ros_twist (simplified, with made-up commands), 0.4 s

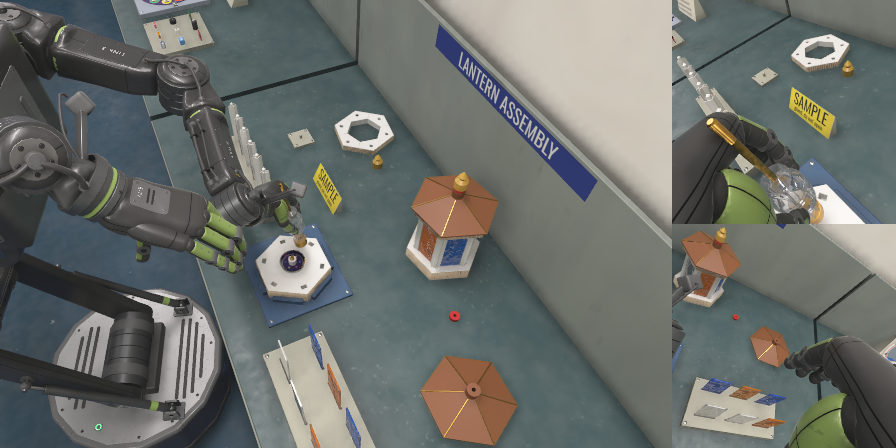R 399 -286 1201, 0 0 -100, 100 0 0, 96, tips 15 -12 123, 21 106 124, 4 106 125, -13 107 122, -28 104 102. L 521 -35 926, 36 0 -93, -1 -100 -1, 28, tips 16 -24 124, 24 -66 126, 5 -67 125, -10 -43 56, -22 -42 51. Base. Camera 547 -664 1731, 6 60 -80, 100 -10 0

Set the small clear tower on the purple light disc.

right_twist: {linear: {x: 0.000, y: 0.001, z: 0.000}, angular: {x: 0.00, y: 0.00, z: 0.00}}
right_gripper: {position: 0.096}
right_thumb: {thumb_x: 0.000, thumb_y: 0.000, thumb_z: 0.000}
right_index: {index_x: 0.000, index_y: 0.000, index_z: 0.000}
right_middle: {middle_x: 0.000, middle_y: 0.000, middle_z: 0.000}
right_ring: {ring_x: 0.000, ring_y: 0.000, ring_z: 0.000}
right_little: {little_x: 0.000, little_y: 0.000, little_z: 0.000}
left_twist: {linear: {x: -0.021, y: -0.040, z: -0.039}, angular: {x: 0.00, y: 0.00, z: 0.00}}
left_gripper: {position: 0.013}
left_thumb: {thumb_x: 0.000, thumb_y: 0.000, thumb_z: 0.000}
left_index: {index_x: 0.000, index_y: 0.000, index_z: 0.000}
left_middle: {middle_x: 0.000, middle_y: 0.000, middle_z: 0.000}
left_ring: {ring_x: 0.000, ring_y: 0.000, ring_z: 0.000}
left_little: {little_x: 0.000, little_y: 0.000, little_z: 0.000}
cmd_vel: {linear: {x: 0.000, y: 0.000}, angular: {z: 0.000}}
